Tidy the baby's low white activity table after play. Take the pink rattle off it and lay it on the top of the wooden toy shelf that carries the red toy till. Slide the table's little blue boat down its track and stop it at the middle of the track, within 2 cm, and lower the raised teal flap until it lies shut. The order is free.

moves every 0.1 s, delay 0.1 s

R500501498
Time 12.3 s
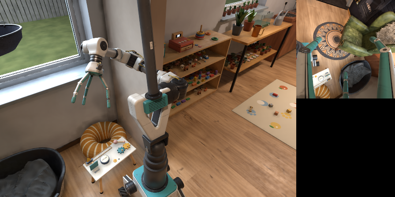C538 R426646428487571431401486505175t500404700i583548700m417548700e471645537

B499504500
B497513500
B493526500
B490539500
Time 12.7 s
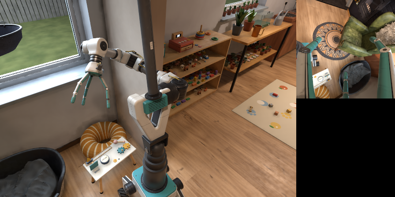C538 R424646425486570430401486505175t500404700i583548700m417548700e467645532

B487550499
B486557499
B485560499
B485559500
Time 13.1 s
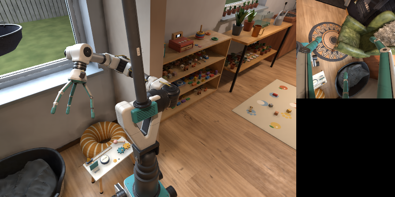C538 R405647406487571431401486505175t500404700i583548700m417548700e450644513

B485556500
B486551499
B488543499
B492533500
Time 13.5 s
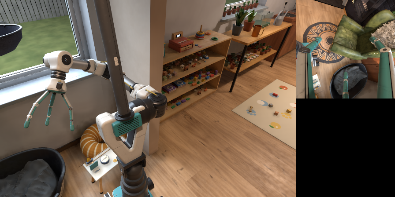C538 R389646388486571431401486505175t500404700i583548700m417548700e436645498

B495521500
hold
hold
hold
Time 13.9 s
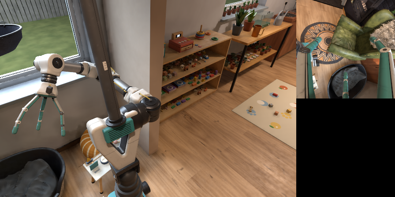C538 R386646385486571431401486505175t500404700i583548700m417548700e433645495

hold
hold
R496504497 B500500500
R498513502498502498500t500506500i495497500m505497500
